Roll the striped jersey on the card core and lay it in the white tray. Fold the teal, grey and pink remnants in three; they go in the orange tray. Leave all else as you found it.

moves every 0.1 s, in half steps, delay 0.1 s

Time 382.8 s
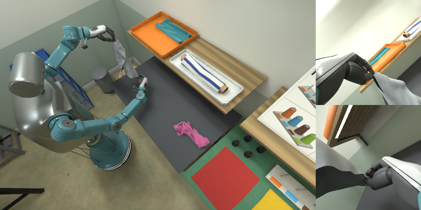C560 R426731455437507577578499563000t515544622i522555625m504554624e393723346 L410638450540588525425547453000t514455622i523448624m504447624e328646470

Rt505528486i498480491m501491495
Rt505529484i498480490m501491495
Ri498480490m501491495
hold
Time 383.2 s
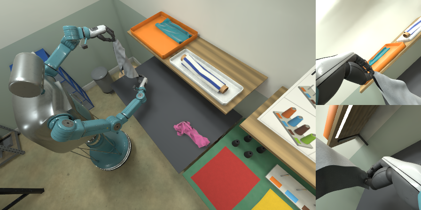C560 R426731455437508577578499563000t515546622i521554624m505552624e393723346 L410638450540588525425547453000t514455622i523448624m504447624e328646470

hold
hold
hold
hold
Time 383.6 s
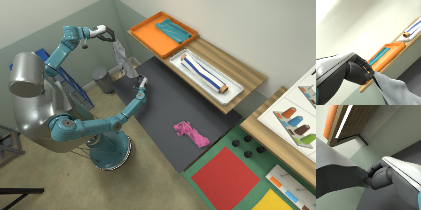C560 R426731455437508577578499563000t515546622i522553624m505552624e393723346 L410638450540588525425547453000t514455622i523448624m504447624e328646470

hold
hold
hold
hold
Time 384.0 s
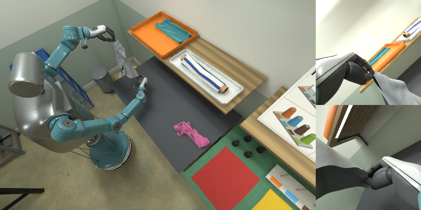C560 R426731455437508577578499563000t515546622i522553624m505552624e393723346 L410638450540588525425547453000t514455622i523448624m504447624e328646470

R502500498
R507494491496500497500e513500482 L495500507
R513484480495502493500e520500468 L490502515
R519474466491502489500e526500455 L485506524498502500500
R524468457488500484500 L480508532496502501500
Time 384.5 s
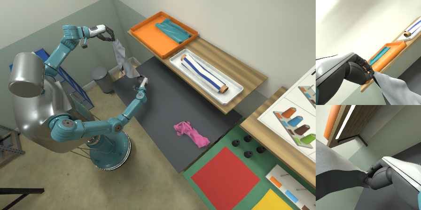C560 R429728451439513578578498562000t515546622i522553624m505552624e397723340 L408638453540588524425547453000t514455622i523448624m504447624e325647472

R527460449486500482500 L479512536494502501500
R531452448487502480500 L479514538494502501500
R529448449485502480500 L477516535494502501500
R524446453485500478500 L477518535494502501500
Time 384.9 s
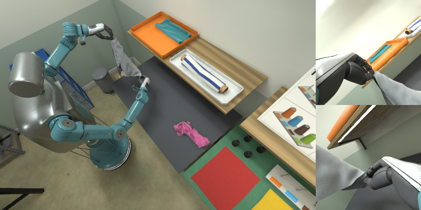C560 R435719440443530576578493562000t515547622i522554624m505552623e406719328 L403642460540590519424544453000t514455622i523448624m504447624e319651477

R522444457485500478500 L482520532494502501500
R519444464485502480500 L484522528494502501500
R516440472485504480500 L486522526492504501500
R511440475485504478500 L487522524488506500500
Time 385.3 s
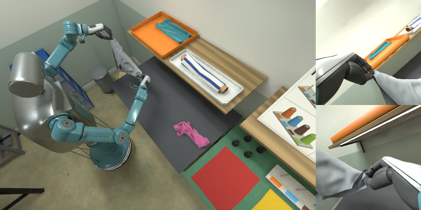C560 R440708432450547573578488561000t515547621i522554625m505552624e413713321 L399646466540591514423541452000t514454622i523448624m504447624e313656481

R507436479483506476500 L489526523482508498500e463524517
R503430480481506473500 L489528521476510497500e461530517
R500424482481508473500 L489532521474510497500
R502424484481508473500 L491536521474510495500
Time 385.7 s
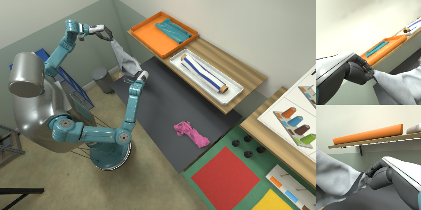C560 R441694427464564568578480560000t515548621i522554625m505552623e420704319 L397652470542591497420536451000t514454622i523448624m504447624e305663484

R500422486481508473500t505525486 L493540519474512495500
R498422486481508473500 L494542517473512494500
R498422488483510474500 L494542517473510494500
R497424492483510476500 L496544516474510497500
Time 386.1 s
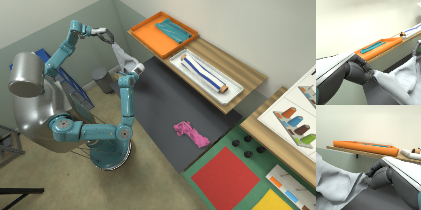C560 R442678424483577561577472557000t515548621i522554625m505552623e425693323 L395660473545586476418530451000t514454622i523448624m504447624e297672486

R493428495481508475500 L498544512474512497500
R492432497481508473500 L499544510473512494500
R490436499483510476500 L501544506471510494500
R490438503485512480500 L504544503468508496500
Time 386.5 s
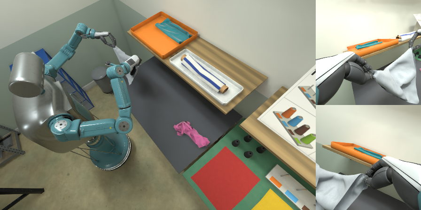C560 R441664423502586551575465556000t515549621i522554625m505552624e428680330 L395669474545577456415523453000t514454622i523448624m504447625e293680485

R489442507486512482500 L508544499468508496500
R487444508488512484500i497479489 L508544497469508494500
R485446510488512484500 L511546493468508496500
R482446512486512482500 L513546490466508495500
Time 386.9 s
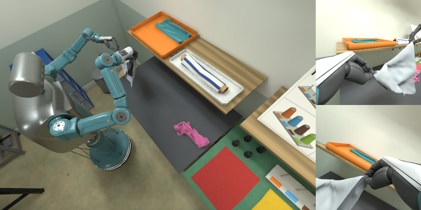C560 R439652424517589542575461553000t515549621i522554625m505552624e427667338 L397678472545563437413516454000t514453622i523448624m504446625e291688483

R482450516486512482500 L518548486466508495500
R481452520486512482500e483438536 L518548484469508494500
R479456519488510482500 L519544482471508494500
R481462520490508485500 L517540480474506497500
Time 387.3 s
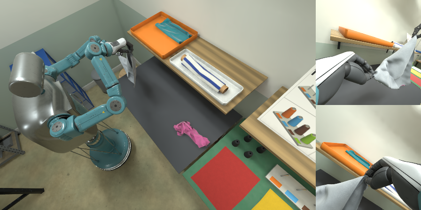C560 R435641427532589531574456550000t515549621i522554625m505552624e424654346 L401687469543544421411509456000t514453622i523448624m504446625e294698479

R486472516491508489500 L514532484480504497500t504480490
R490480511495506493500 L510524489486504498500
R493490507499502496500 L505512495492502499500
R498496502
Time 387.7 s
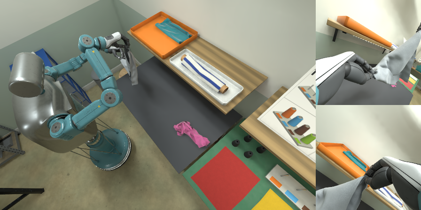C560 R433637430539588526573453549000t515549621i522554625m505552624e420649351 L403692466541535416410506458000t514453622i523448624m504446625e296703476

hold
hold
hold
hold
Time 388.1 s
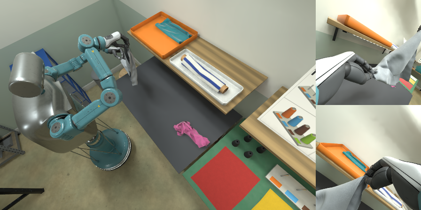C560 R433637430539588526573453549000t515549621i522554625m505552624e420649351 L403692466542535416410506458000t514453622i523448624m504446625e296703476

Lt503486493i497509496m501505497
Lt502504500i499495500m500494499
Lt501521502i499483501m500485500
Lt501526503i500481501m500484500
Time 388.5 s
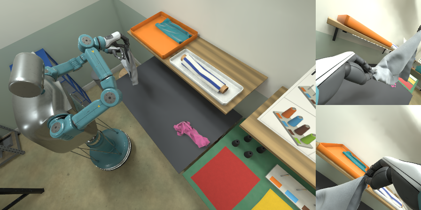C560 R433637430539588527573453549000t515549621i522554625m505552624e421649351 L403692466542535416410506458001t515457622i522443624m504440624e296703476

Lt500523503i499485502m500487501
Lt500511501i499493501
Lm500498500
hold
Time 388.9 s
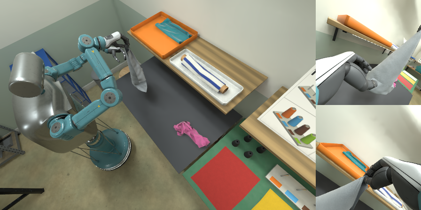C560 R433637430539588527573453549000t515549621i522554625m505552624e421649351 L403692466542535416410506458036t515479624i521428626m504427625e296703476

hold
hold
hold
hold
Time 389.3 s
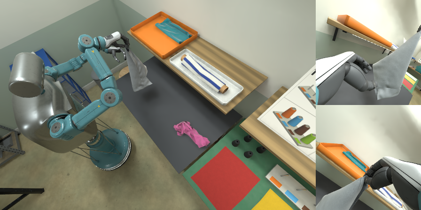C560 R433637430539588527573453549000t515549621i522554625m505552624e421649351 L403692466542535416410506458037t515479624i521428626m504427625e296703476

hold
hold
hold
hold
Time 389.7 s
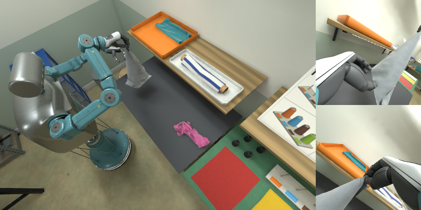C560 R433637430539588527573453549000t515549621i522554625m505552624e421649351 L403692466542535416410506458037t515479624i521428626m504427625e296703476

hold
hold
hold
L500504500496500499500
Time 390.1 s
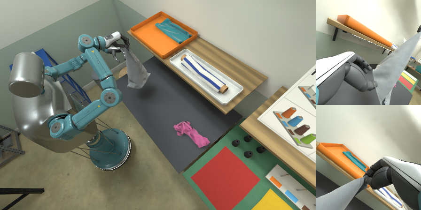C560 R433637430539588527573453549000t515549621i522554625m505552624e421649351 L403692466542535416410506458037t515479624i521428626m504427625e296703476

L498510502494500499500e494504499
L493516505490500499500
L491520509488498498500
L491524509484498496500
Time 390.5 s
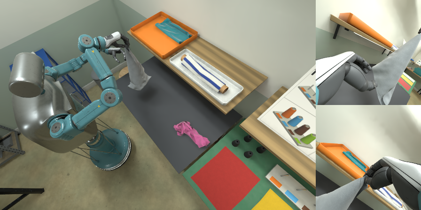C560 R433637430539588527573453549000t515549621i522554625m505552624e421649351 L402695467542529414410504457037t515479624i521428626m504427625e294705475

L491526507482498496500
L491526507484498498500
L491524507486498498500
L491518505488500498500
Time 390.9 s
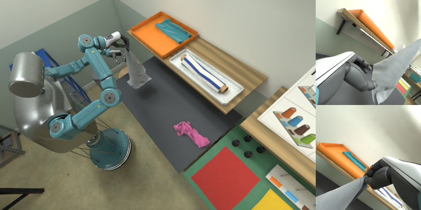C560 R433637430539588527573453549000t515549621i522554625m505552624e421649351 L400700468544518412411501455037t515479624i521428626m504427625e292710472

L494512503492500499500
L498506502496500499500
hold
hold
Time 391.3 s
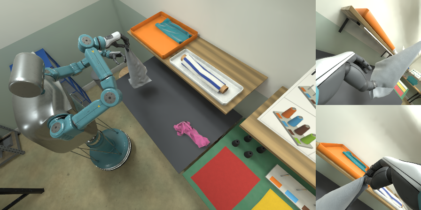C560 R433637430539588527573453549000t515549621i522554625m505552624e421649351 L399701469544514411411500455037t515479624i521428626m504427625e292711471

hold
hold
hold
hold
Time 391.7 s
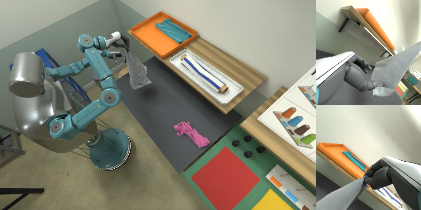C560 R433637430539588527573453549000t515549621i522554625m505552624e421649351 L399701469544514411411500455037t515479624i521428626m504427625e292711471

hold
hold
hold
hold
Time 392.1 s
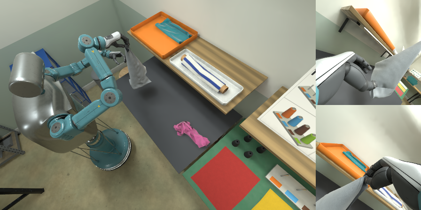C560 R433637430539588527573453549000t515549621i522554625m505552624e421649351 L399701469544514411411500455037t515479624i521428626m504427625e292711471

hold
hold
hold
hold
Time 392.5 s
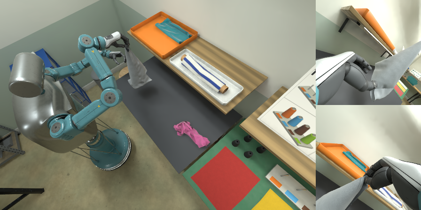C560 R433637430539588527573453549000t515549621i522554625m505552624e421649351 L399701469544514411411500455037t515479624i521428626m504427625e292711471

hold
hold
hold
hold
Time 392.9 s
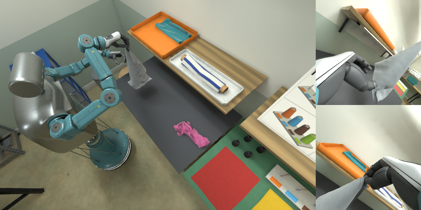C560 R433637430539588527573453549000t515549621i522554625m505552624e421649351 L399701469544514411411500455037t515479624i521428626m504427625e292711471

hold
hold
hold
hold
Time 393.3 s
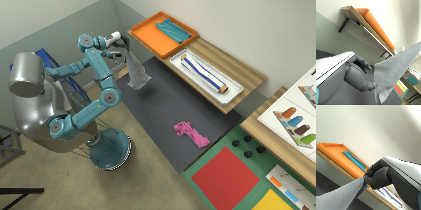C560 R433637430539588527573453549000t515549621i522554625m505552624e421649351 L399701469544514411411500455037t515479624i521428626m504427625e292711471

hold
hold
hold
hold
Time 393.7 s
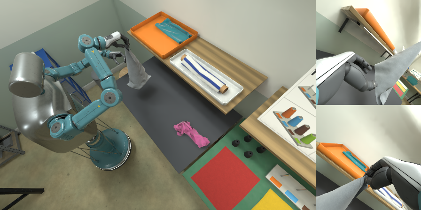C560 R433637430539588527573453549000t515549621i522554625m505552624e421649351 L399701469544514411411500455037t515479624i521428626m504427625e292711471

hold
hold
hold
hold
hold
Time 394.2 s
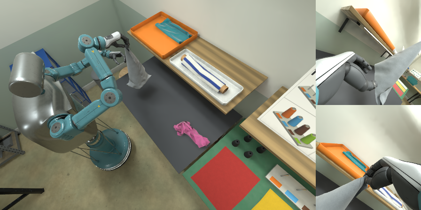C560 R433637430539588527573453549000t515549621i522554625m505552624e421649351 L399701469544514411411500455037t515479624i521428626m504427625e292711471

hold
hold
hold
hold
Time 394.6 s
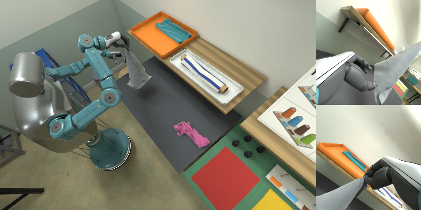C560 R433637430539588527573453549000t515549621i522554625m505552624e421649351 L399701469544514411411500455037t515479624i521428626m504427625e292711471

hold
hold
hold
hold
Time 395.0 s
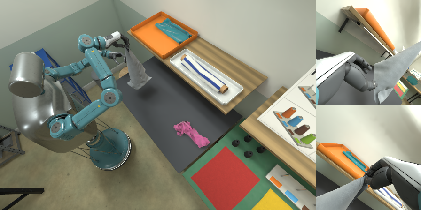C560 R433637430539588527573453549000t515549621i522554625m505552624e421649351 L399701469544514411411500455037t515479624i521428626m504427625e292711471

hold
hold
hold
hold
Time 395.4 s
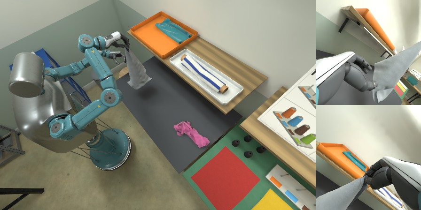C560 R433637430539588527573453549000t515549621i522554625m505552624e421649351 L399701469544514411411500455037t515479624i521428626m504427625e292711471

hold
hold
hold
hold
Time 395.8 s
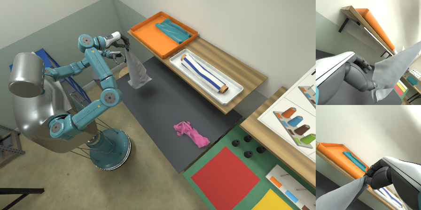C560 R433637430539588527573453549000t515549621i522554625m505552624e421649351 L399701469544514411411500455037t515479624i521428626m504427625e292711471

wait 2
R498500498498504500500 L496500497500498500500
R499500496498508502500e496484499 L495500495500496500500
R499500494500510502500 L491500493500492500500
R499500492500512502500e496478497 L487500490500490500500
R499504490497516504500e496476497 L485502488498490500500
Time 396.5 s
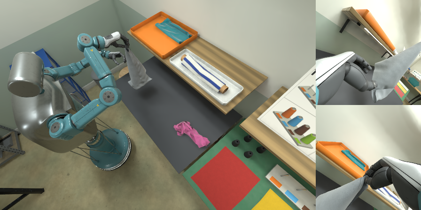C560 R433637428539589524576454545000t515549621i522554625m505552624e420646351 L398701468548514413413500452037t515479624i521428626m504427625e287712470

R497500490497518504500e494478503 L488498486498488498500
R495498489499518504500e491480505 L488496482498486498500e480500497
R496500487500518502500e491478505 L487498478498488500500e464496501
R500504488497518504500e492482503 L489502478498488500500
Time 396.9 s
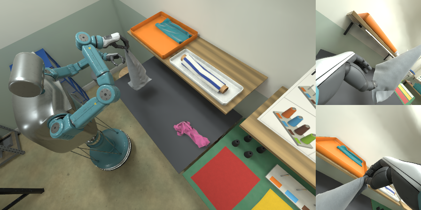C560 R432637426540590518583457536000t515549621i522554625m505552624e418641351 L396700464556512418417500444037t515479624i521428626m504427625e280712470

R499502492497518504500e489482507 L491500481500488500500
R497500492499518504500e487474504 L491498479500488500500
R497502492499518504500e488474502 L491498477498488500500
R497500492497518504500e484466500 L493500477498486500500
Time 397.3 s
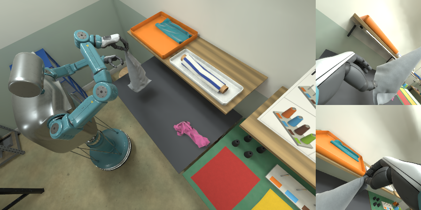C560 R432638424539591512588459525000t515549621i522554625m505552624e416637352 L394700460563512423423500437037t515479624i521428626m504427625e274710471

R497500492497518504500e480458497 L491500475498488498500e479494503
R497500492497518504500e480458495 L492498471498490498500e485508492
R497500492499518504500e478462499 L494496471498488498500e491524479
R499502492499520504500e478466501 L494498471500488500500
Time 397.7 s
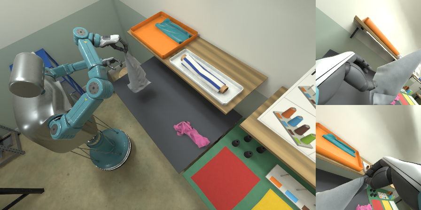C560 R431638422538592505591462514000t515549621i522554625m505552624e412628351 L392700455569511429428500430037t515479624i521428626m504427625e271712469

R499502494500518502500m500491495e477470503 L496498473500488500500
R497500496500518502500e477474505 L497498475498488498500
R497500494501518504500e477474505 L498498471498486498500
R497500494501518504500e477476505 L498498467500486500500
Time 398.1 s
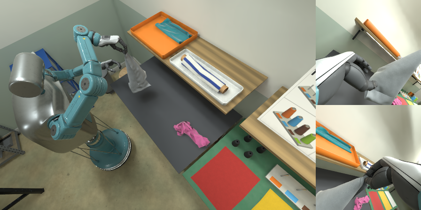C560 R431638420536593500593464501000t515549621i522554625m506552624e407622352 L392700449576509435435500424037t515479624i521428626m504427625e272723458

R497502494501518504500e477478507 L501500466500488500500
R499502494499518504500e475480509 L503500464500488498500
R499500496500518502500e474482511 L503500462498488498500
R497500494502518502500e476484511 L503498460498488500500
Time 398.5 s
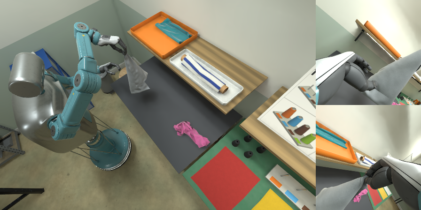C560 R431639419533594495594467488000t515549621i522554625m506552624e402618354 L392699442582509443443500418037t515479624i521428626m504427625e276732444

R497500494501518504500e474484511 L506498458500488500500
R499502494501518504500e474486513 L506500454500488500500
R499502496499518504500e474488517 L508498455498488500500
R497500496500518502500m499490495e474490517 L508498455498488498500e519514434
